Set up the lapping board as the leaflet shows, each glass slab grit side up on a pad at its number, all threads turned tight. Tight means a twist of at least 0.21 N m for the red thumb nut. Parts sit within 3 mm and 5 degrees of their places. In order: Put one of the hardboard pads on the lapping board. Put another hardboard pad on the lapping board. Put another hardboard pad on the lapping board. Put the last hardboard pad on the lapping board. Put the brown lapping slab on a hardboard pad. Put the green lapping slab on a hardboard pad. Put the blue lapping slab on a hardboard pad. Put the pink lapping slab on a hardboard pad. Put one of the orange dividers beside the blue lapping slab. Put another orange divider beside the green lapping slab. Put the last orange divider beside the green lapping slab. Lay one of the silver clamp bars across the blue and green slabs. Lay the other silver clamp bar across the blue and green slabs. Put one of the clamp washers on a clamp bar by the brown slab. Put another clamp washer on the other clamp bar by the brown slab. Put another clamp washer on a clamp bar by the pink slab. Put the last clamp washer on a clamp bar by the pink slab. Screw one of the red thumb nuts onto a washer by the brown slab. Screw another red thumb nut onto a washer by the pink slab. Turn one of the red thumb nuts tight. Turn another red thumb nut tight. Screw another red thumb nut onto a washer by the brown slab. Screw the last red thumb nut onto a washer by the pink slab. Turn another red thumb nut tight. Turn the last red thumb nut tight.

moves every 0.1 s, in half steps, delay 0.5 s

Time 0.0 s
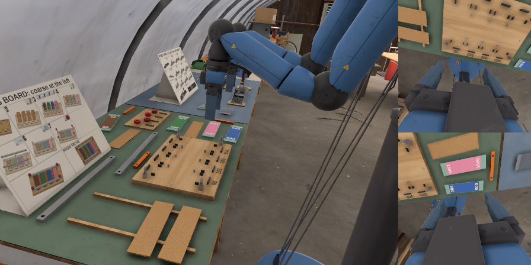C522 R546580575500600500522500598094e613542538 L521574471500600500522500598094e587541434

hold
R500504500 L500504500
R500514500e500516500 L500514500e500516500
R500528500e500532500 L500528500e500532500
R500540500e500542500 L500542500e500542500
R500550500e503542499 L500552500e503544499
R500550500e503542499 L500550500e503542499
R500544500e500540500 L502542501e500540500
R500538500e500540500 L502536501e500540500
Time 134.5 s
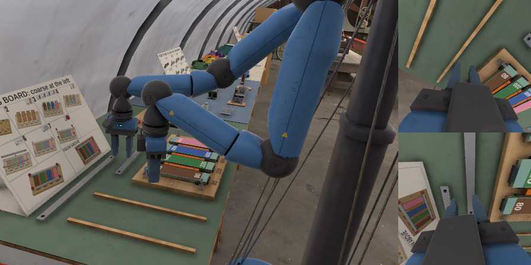C522 R450623483500600500599500488036e528549495 L481611429499600500481499598022e554576404

hold
hold
hold
hold
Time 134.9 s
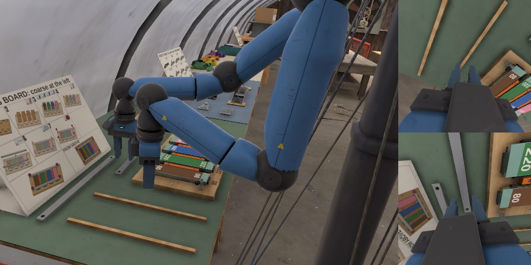C522 R453623480500600500598500480036e531549486 L479611424499600501489499599022e549576393

hold
hold
hold
hold
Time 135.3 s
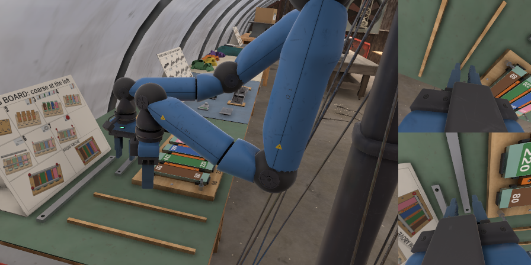C522 R453623481500600500598500479036e531549486 L479611425499600500489500599022e549576393

R501486503
R503468502
R511446509500502500500
R524432523500504500500
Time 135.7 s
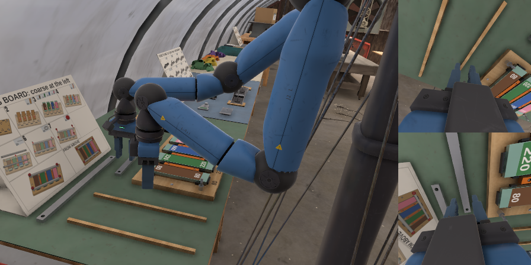C522 R453623480500600500598500480036e531549485 L479611424499600501489499599022e549576393

R551444549500506500500
R577468572500510500500
R589488586500512500500
R593496588500512500500
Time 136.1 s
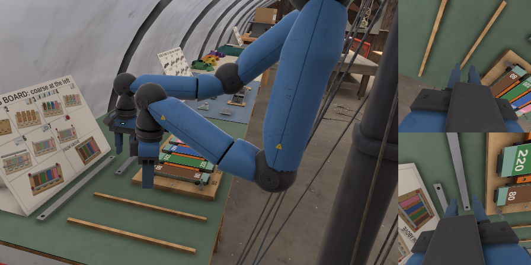C522 R454616482500600500598500479036e534551486 L479611424499600501489499599022e549576393

R593502588501512498500
R591502587501512498500
R591502587501512498500
R589502586501512498500
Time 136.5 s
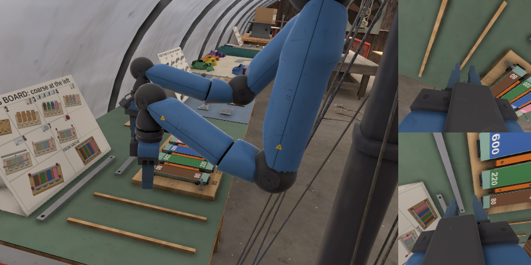C522 R468607495499600500596501473036e548562492 L479611424499600501489499599022e549576393

R583502578500512500500
R571502567502510501500
R551500549503506499500
R529500530501504498500
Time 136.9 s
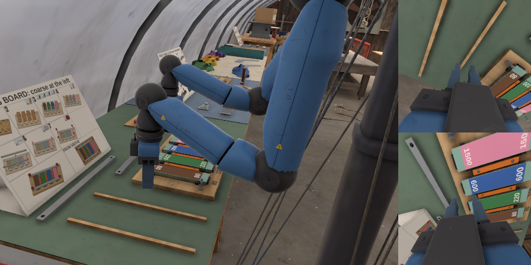C522 R488607515499600500593501464036e564570497 L479611424499600501489499599022e549576393

R513500514
hold
hold
hold
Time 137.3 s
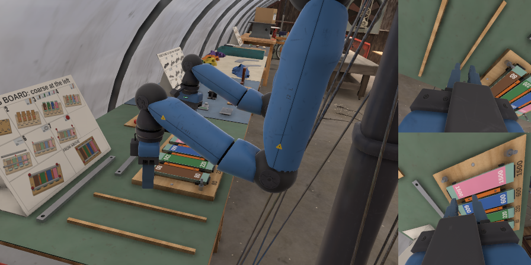C522 R503608529498600500590502457036e575573499 L479611424499600501489499599022e549576393

R500504500 L500504500
R500514500e500514500 L500512500e500514500
R501522498e500524500 L500520500e500524500
R501518498e500522500 L500518500e500522500
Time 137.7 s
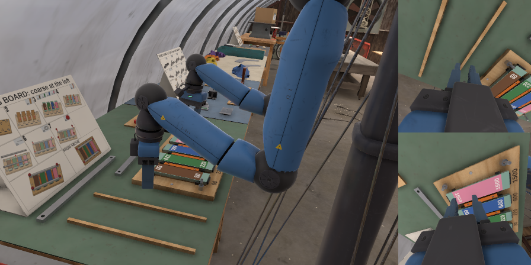C522 R505608531498600500590502457036e575573499 L479611424499600501489499599022e549576393

L500506500
hold
hold
hold
hold
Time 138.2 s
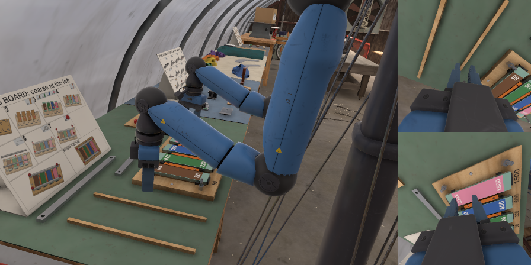C522 R505611530499600500590501457036e575577499 L479614424499600501489499599022e549580393

B501499502
B507493511
B517484523
R497502505 B525476534
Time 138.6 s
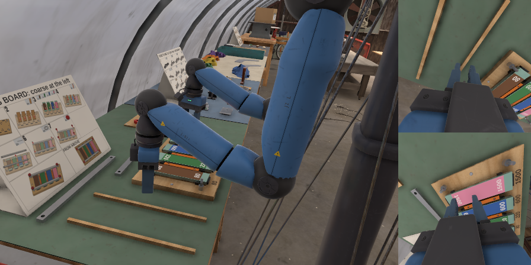C522 R505611531498600500590502457036e575577499 L479615424499600501489499599022e549580393

B529472540
B530471541
B527475537
B519482528
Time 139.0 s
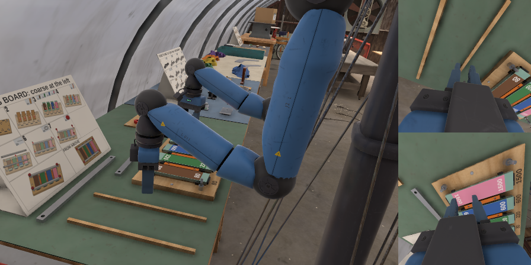C522 R502611530498600501591502459036e571577503 L479614424499600501487499599022e549580396

B509491514
hold
hold
hold
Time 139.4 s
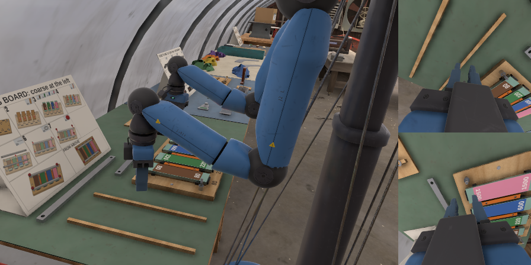C522 R483612537499600500595501470036e556577516 L473615428499600500475500597022e547580407

hold
hold
hold
hold
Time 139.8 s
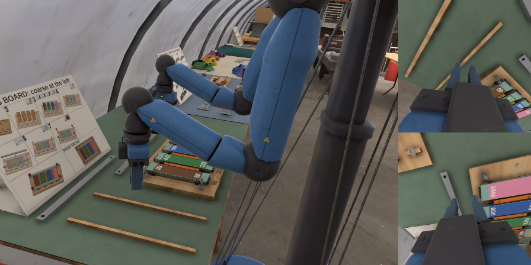C522 R478611536499600500596501473036e553577518 L471615427499600500472499596022e546580408

hold
hold
hold
B499500495
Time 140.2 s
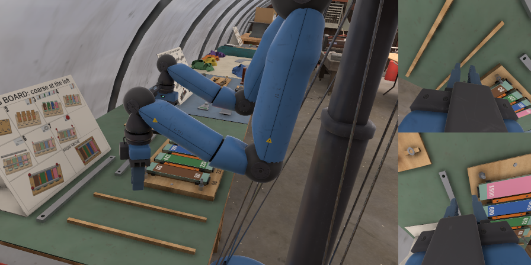C522 R478612537499600500596501473036e553577518 L472615427499600500472499596022e546580409

B497501484
B493503470
B490504457
B487505446
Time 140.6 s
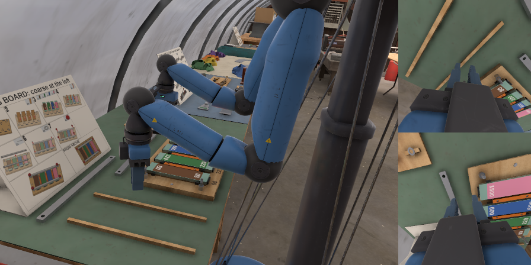C522 R478611536498600500596502473036e553577518 L472615427499600500472499596022e546580408

B485505437
B484506431
B484507428
B484507429
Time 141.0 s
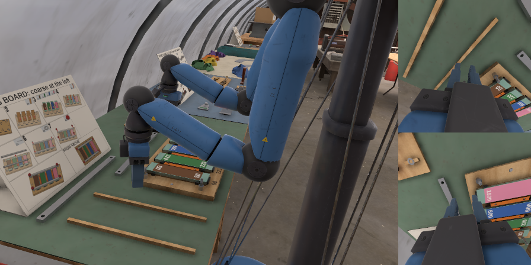C522 R485612542499600500594501467036e561577518 L471615433499600500478499598022e545580410

B484506432
B486505438
B488504448
B491503460
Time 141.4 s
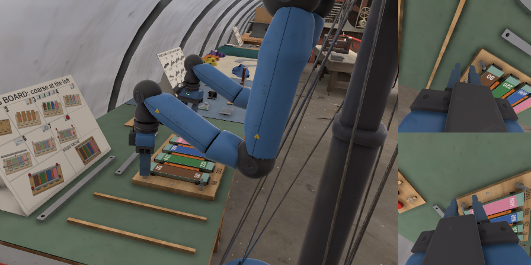C522 R510611555499600500586502449036e580577517 L475615451499600501498499600022e542580414

B494502473
B497501487
hold
hold
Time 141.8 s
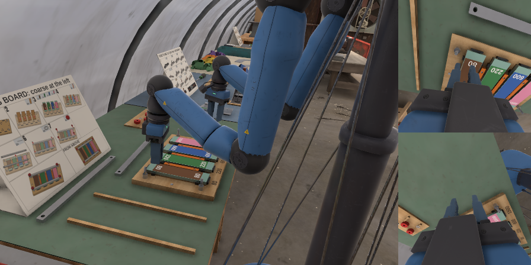C522 R537611563499600501574502433036e597577512 L482615468499600501518499598022e540580418

hold
hold
L496500500500508500514
L487502502500516500500
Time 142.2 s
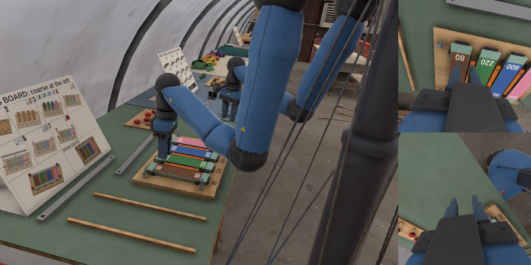C522 R546611564499600501570502428036e601577510 L485615473499600501524499597022e540580419

L476506505500530500500
L466508508500546500500
L457510511500558500500
L455510511500564500500
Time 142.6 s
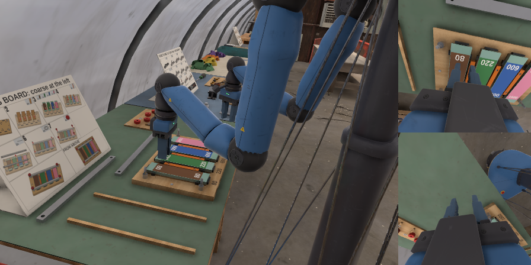C522 R546611564499600501570502428036e601577510 L485615473499600501525499597022e540580420

L453510510499566502500
L451510510499566502500
L451510510500566500500
L450510511500566500500
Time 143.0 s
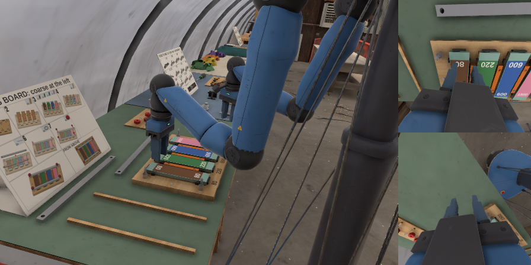C522 R546611564499600501570502428036e601577510 L479616474500600501551499586036e536579423

L450512511499566502500
L451510510499566502500
L457508508499560502500
L464508507500552500500
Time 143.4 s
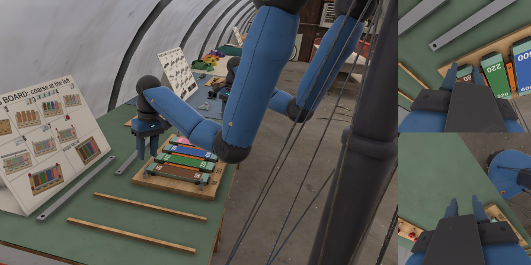C522 R546611564499600501570502428036e601577510 L469619477500600501586499551036e528578428

L474506506500538500500
L485502503502522501500
L495500502501510503500
hold
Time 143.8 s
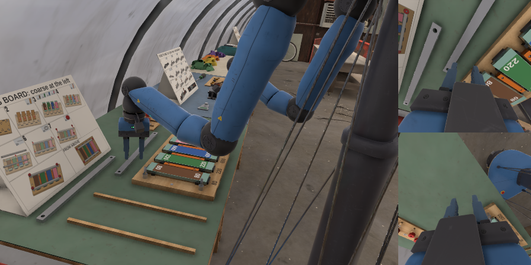C522 R546611564499600501570502428036e601577510 L458621479500600500600500504036e520576433

L500498500500500500500
L500500500
hold
hold
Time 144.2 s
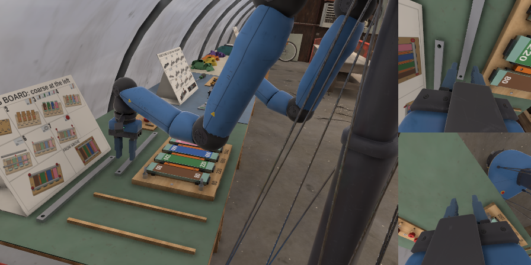C522 R546611564499600501570502428036e601577510 L453623480500600500598500479036e518575435

hold
L504500514
L508500532
L513502560
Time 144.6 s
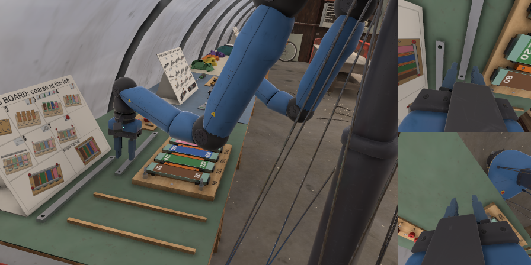C522 R546611564499600501570502428036e601577510 L453623480500600500598500479036e518575435

L518506583
L522506604
L524508609
L519522581
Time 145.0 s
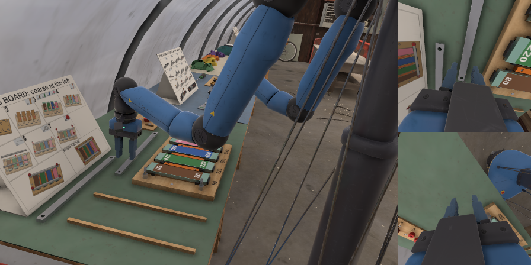C522 R546611564499600501570502428036e601577510 L453623484500600500598500479036e517574436

L511536545
L504534518
L501522503502500501464
hold
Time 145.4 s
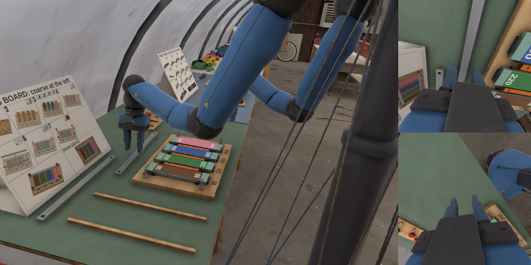C522 R546611564499600501570502428036e601577510 L458624505500600500598500479036e513569447

L500502500500500500500
hold
L500500500
hold
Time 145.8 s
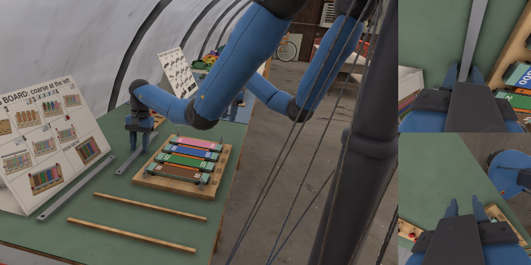C522 R546611564499600501570502428036e601577510 L459631511500600500598500479036e512568451

hold
hold
hold
hold
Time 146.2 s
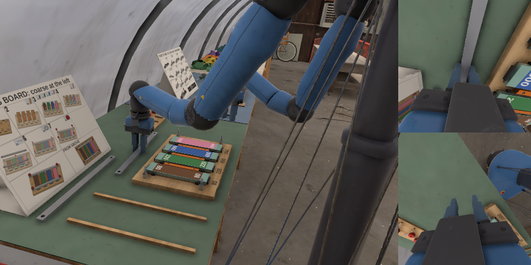C522 R546611564499600501570502428036e601577510 L459631511500600500598500479019e512568451

L500486500
L501470498
L506442497502500501500
L518422492
L547418481500502500500
L577428469500504500500
L591456464500504500500
L588484464500504500500
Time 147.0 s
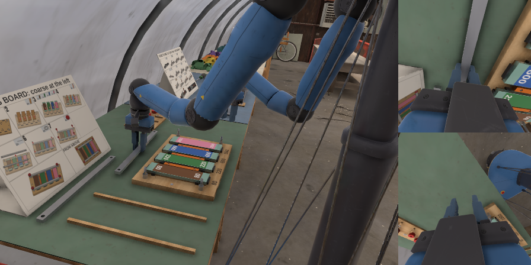C522 R546611564499600501570501428036e601577510 L459627511500600500598500479019e513568450

L563506473
L536520485499502497500
L515522494
L504518497498500499500
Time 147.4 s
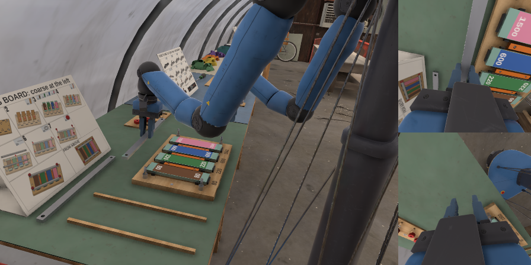C522 R546611564499600501570501428036e601577510 L471611506499600501597502477019e522573444

L500514500498500499500
L503512499
hold
hold
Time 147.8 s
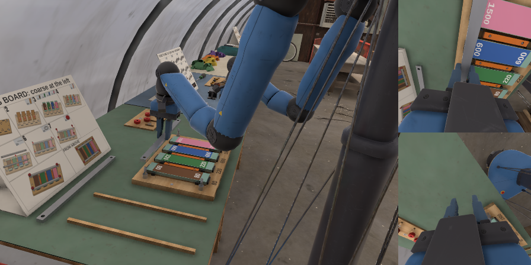C522 R546611564499600501570502428036e601577510 L483613501499600501597501475019e528576438

L500498500
hold
hold
hold
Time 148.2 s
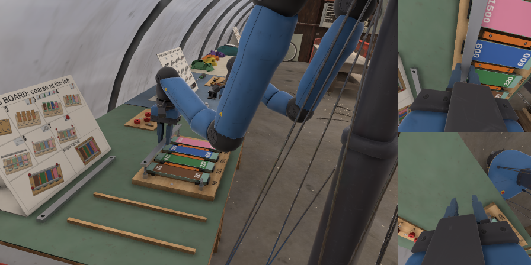C522 R546611564499600501570502428036e601577510 L483616501500600500597500475019e528576437

L500498500
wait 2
L500500500
L500504500
L500508500
L500508500
L501508498
L501508498
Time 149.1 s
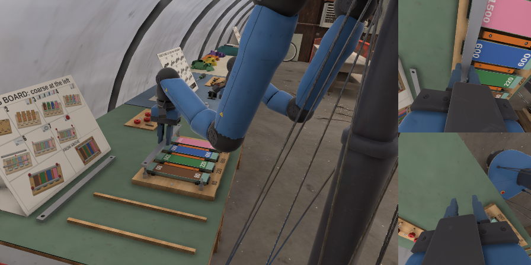C522 R546611564499600501570502428036e601577510 L483616501500600500597500475019e528576437

L500508500
L500510500
L502510501
L503508499
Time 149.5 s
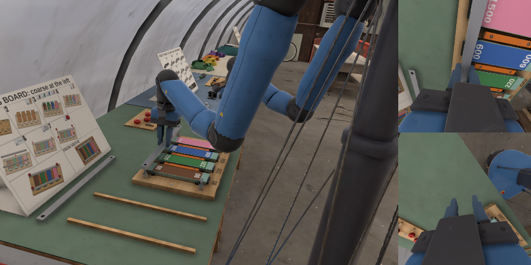C522 R546611564499600501570502428036e601577510 L483618501500600500597500475019e528576437

L501508498
L500508500
L500508500
L500506500
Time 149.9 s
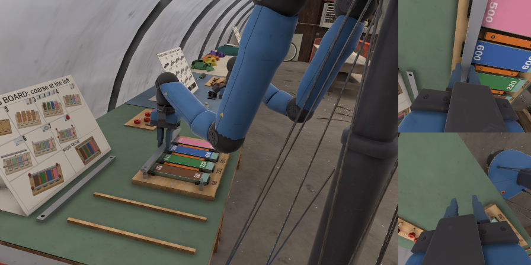C522 R546611564499600501570502428036e601577510 L483621501500600500597500475019e529577437

hold
hold
L500502500500500500513
hold
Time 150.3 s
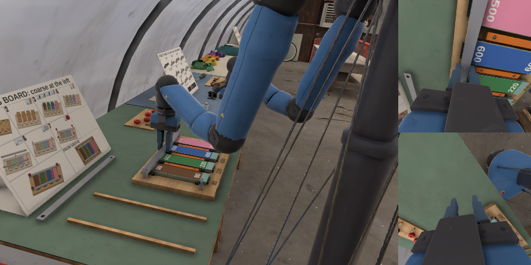C522 R546611564499600501570502428036e601577510 L483623501500600500597500475019e529577436

hold
hold
hold
hold
hold
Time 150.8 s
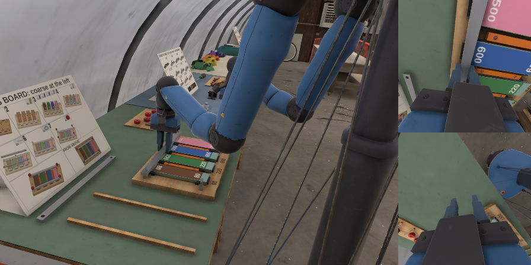C522 R546611564499600501570502428036e601577510 L483623501500600500597500475019e529577437

hold
L501486498
L498472495500500500496
L481466473
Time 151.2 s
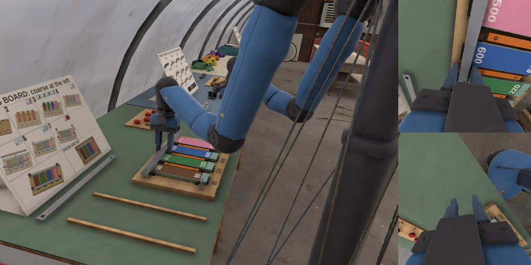C522 R546611564499600501570502428036e601577510 L483624501500600500597500475032e529577437

L458470447
L438482422
L426494406
L421500399
L422500397
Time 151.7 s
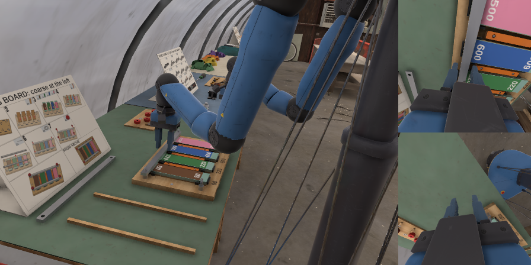C522 R546611564499600501570502428036e601577510 L482619499500600500597500475032e528577436

L422500397
L421500399
L421500399
L421500399
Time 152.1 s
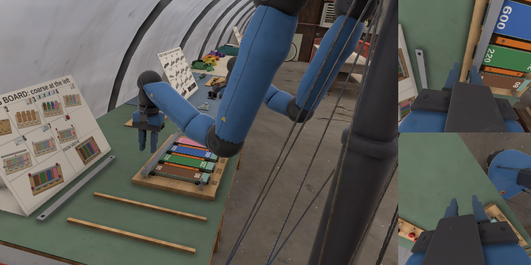C522 R546611564499600501570502428036e601577510 L466617479500600501597500475028e526577430

L421500399
L419498398
L419498398
L422500402
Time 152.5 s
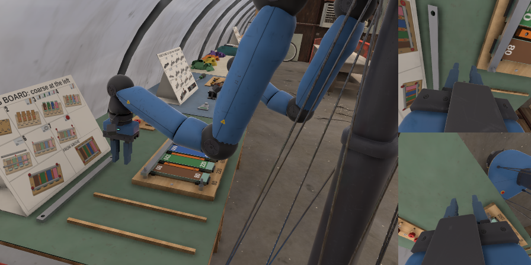C522 R546611564499600501570502428036e601577510 L449617457500600501597500475028e521577426

L429508413
L442516427
L466524458
L487526486
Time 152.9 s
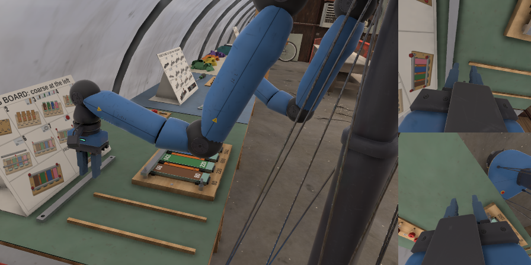C522 R546611564499600501570502428036e601577510 L432617435500600501597500475028e509573422

L497518498
hold
hold
hold
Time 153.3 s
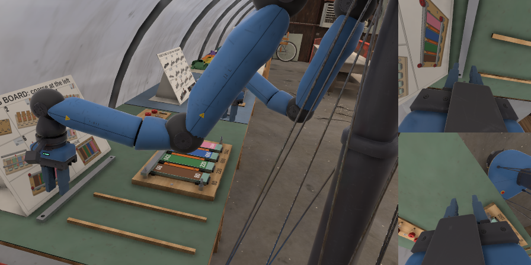C522 R546611564499600501570502428036e601577510 L420620419500600500597500475028e500569418

hold
L504500514
L509500533
L516502562
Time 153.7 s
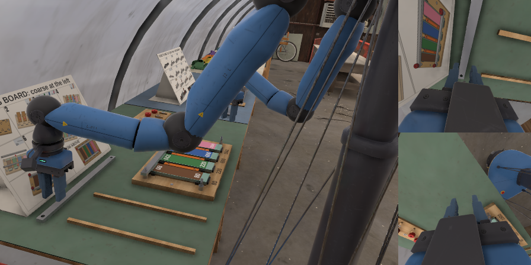C522 R546611564499600501570502428036e601577510 L420622419500600500597500475028e500569418

L520504587
L524506605
L526508610
L521524582
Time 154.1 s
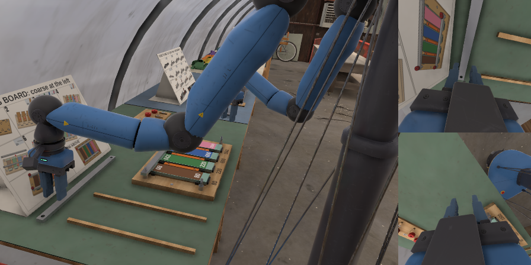C522 R546611564499600501570502428036e601577510 L421622422500600500597500475028e501570419

L513538546
L505536519
L501522503501500498472
L501510498
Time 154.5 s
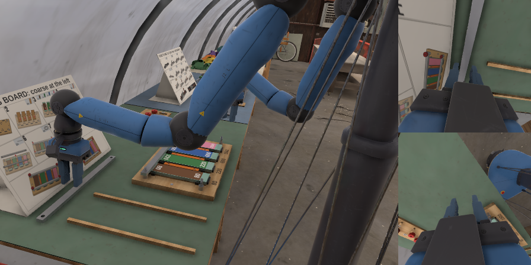C522 R546611564499600501570502428036e601577510 L426624444500600499597500475028e504571426

hold
L500500500
hold
hold
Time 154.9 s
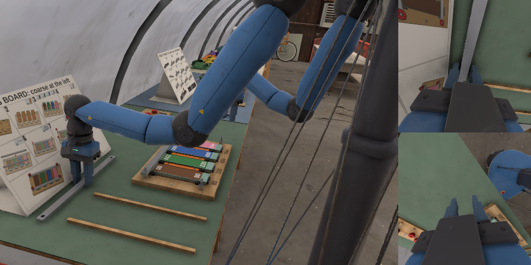C522 R546611564499600501570502428036e601577510 L427631450500600500597499475028e504570428

hold
hold
hold
hold
